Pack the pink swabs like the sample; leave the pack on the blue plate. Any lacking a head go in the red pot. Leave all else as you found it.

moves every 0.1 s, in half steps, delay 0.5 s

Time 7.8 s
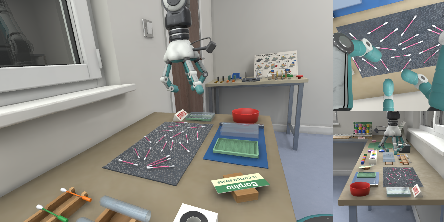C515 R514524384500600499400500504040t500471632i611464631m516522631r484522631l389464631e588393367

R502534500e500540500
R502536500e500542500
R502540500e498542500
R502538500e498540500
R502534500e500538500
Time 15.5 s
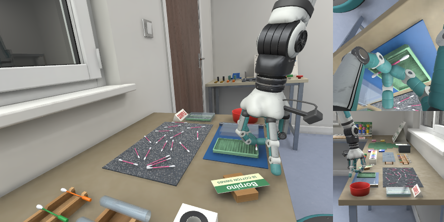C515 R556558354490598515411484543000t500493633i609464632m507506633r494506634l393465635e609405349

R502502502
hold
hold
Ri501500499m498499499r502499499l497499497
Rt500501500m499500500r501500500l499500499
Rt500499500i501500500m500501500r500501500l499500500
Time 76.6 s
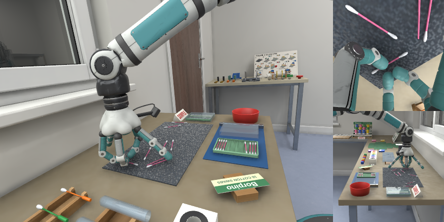C515 R470561354500600500448500414013t500485633i613463629m509512633r491511633l387463629e563457353

hold
hold
hold
Rt500504500m498497500r502497500
Rt500505500m497496500r503496500
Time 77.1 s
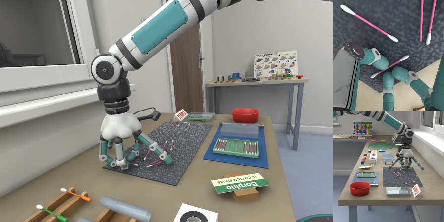C515 R469563354500600500447500415013t500486633i613463629m509512633r491511633l387463629e563458353

Rt500505500r503496500
Rt500505500m497496500r504496500
Rt500505500m496496500r504496500
Rt500505500m496496501r505496501
Rt500500499m498499499r502500499l501500500
Rt500500499i499501501m498500498l502500502
R504498502t500500498i498501502
R504490500i497501502l502501502
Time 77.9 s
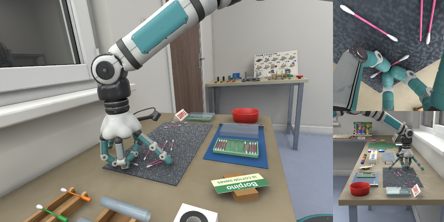C515 R469563354500600500447500415004t500491633i613463629m507508633r493507633l387463629e563458353

R510474501498494500500r502499499
R524456502498486500500i499500501l501500500
R546452506498472500500i500500501l501500501
R573460510496452500500
R599472512492436497500
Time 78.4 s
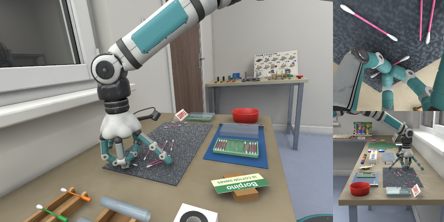C515 R470563354500600500447500415001t500493632i612464630m507507633r493506633l388463630e563458353

R619480514490422495500i500500499
R629488516492414495500l499500499
R631494515493412493500
R633500515495412492500
R631504515495412490500l501500500
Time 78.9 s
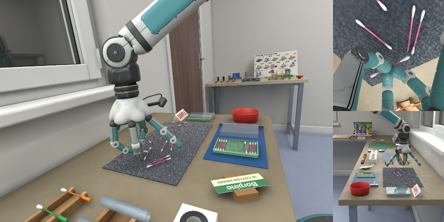C515 R482553355500600497474497403001t500493632i610464632m507507633r493506633l390464632e573438355

R623508512497418490500
R607512511499428492500
R584518509499444492500
R556524506500464494500
R530522502500480496500
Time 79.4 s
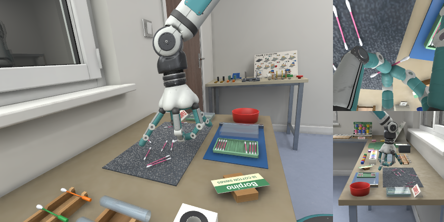C515 R518552359510599494552490415001t500493632i607465635m507507633r493506633l390464631e588420357

R512510501
hold
hold
hold
R502506498500494502500
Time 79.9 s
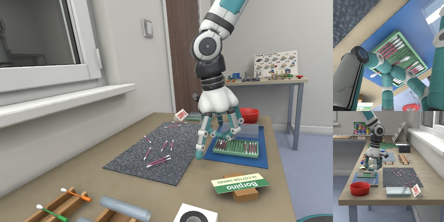C515 R540556362517598500586485452001t500493632i607466635m507507633r493506633l391464632e593415357

R502512498502490502500
hold
R500500500
hold
hold
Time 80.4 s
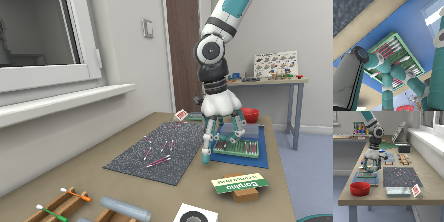C515 R541558362518598501589484457001t500493632i607466635m507507633r493506633l391464632e592416357

Ri504499497
Rt500499500i506498494m499501499r501501499l499500500
Rt500495500i507498494m501503499r500504499l498500499
Rt500493500i504499496m502505499r498505499l497499498
Rr498505500l497499498
Ri503499497
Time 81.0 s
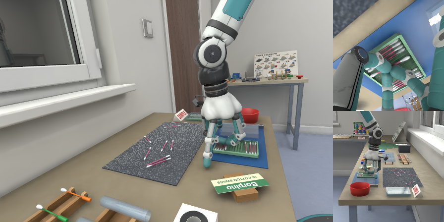C515 R541559362517598502590485459001t500493632i607465635m507507633r493506633l391464632e591417356

hold
R504494500i504498496
R500490500
R488484501500500502500i503499497
R470480502500500504500
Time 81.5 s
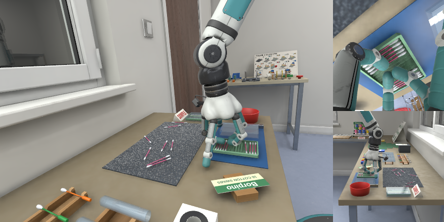C515 R541559362517598502590485459012t500486632i609465633m508511632r492511633l388463630e591417356

R439480505500500506500
R411486505497502508500i503499497
R391492505497502510500
R383494507499502512500
R381496507499502512500
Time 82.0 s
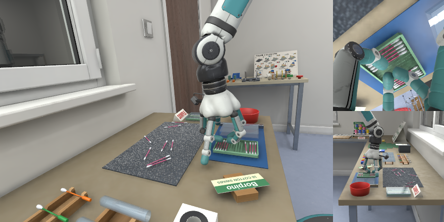C515 R537557362516599502590486459013t500486632i611464631m509512632r491512633l389464631e592416356

R381500505499502512500
R389508505499502512500
R403514504499502512500
R431522505
R460526503500500506500
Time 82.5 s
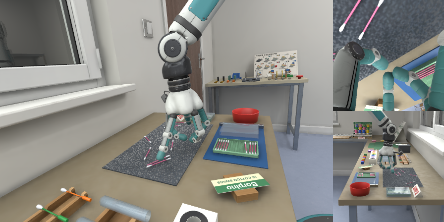C515 R507555363508600500590493457013t500486632i611464631m509512632r491512633l389464631e581427357

R482516501
R496502500
hold
hold
R502510500502502500500
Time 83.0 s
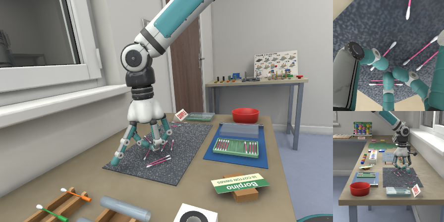C515 R484560364501600499590499456013t500486632i611464631m509512632r491512633l389464631e570443358

R502518500
R502514500
hold
hold
Rt500501500i501499499m499499500r501499500
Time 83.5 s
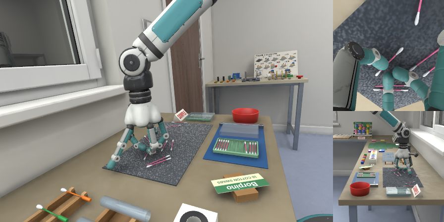C515 R483561364500600500590500456013t500486632i611464630m509512632r491512633l389464631e569444358

Rt500505500m497496500r503496500
hold
Rt500505500i501500499m497496500r503496500
Rt500505500m497496500r503496500
Rt500505500m496496500r504496500
Rt500499500m496496501r501501500
Rt500501499m498499498r502499498
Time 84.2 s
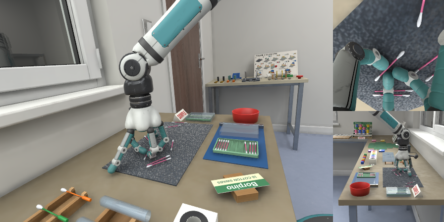C515 R483563364500600500590500455008t500488632i612463630m507510632r493510632l389464631e569445358

R502502500i501500499l500500499
R502494500t500502499r503499499
R506482500i500500499
R518468499l498499498
R536460497500500498500
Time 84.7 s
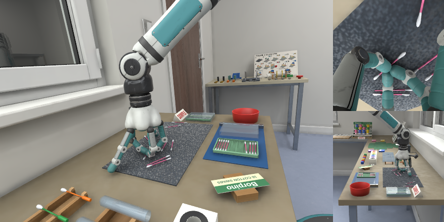C515 R483563364500600500590500456001t500492633i611464631m506506634r493507634l389464631e569445358

R567464495500500494500l497499497
R595474496501500492500m497499499
R615482495501500490500
R625490494501502488500
R629498494499502488500
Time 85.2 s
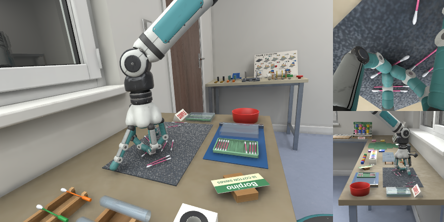C515 R485559364500600500590500455001t500493632i608465634m507507633r494506633l392465634e572439358

R627502494499500488500
R619506495501500488500
R605508494501500488500
R577514496
R546516498500500496500
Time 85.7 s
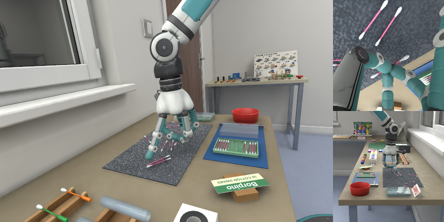C515 R514554362508600501589493455001t500493632i607465635m507506634r494506633l393465634e586421357

R522510500
hold
hold
hold
R500506500498500498500
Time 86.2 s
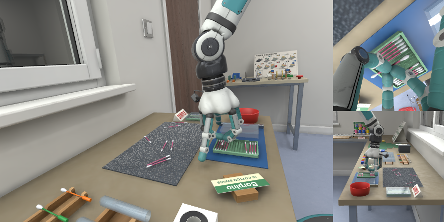C515 R541557361516599501588486455001t500493632i607465635m507506634r494506633l393465634e594415356

R500512498498498498500
hold
hold
R502498500500500500500
hold
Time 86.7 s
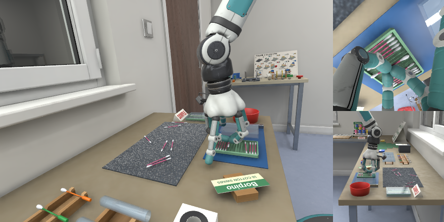C515 R542559361518598501588485455001t500493632i607465635m507506634r494506633l393465634e593416357

Ri504499497
Rt500499500m499501499r501501499
Rt500495500m500503499r499503499
Rt500493500i504499496m502505499r498505499
Rt500494500i504499496
Rr499503500
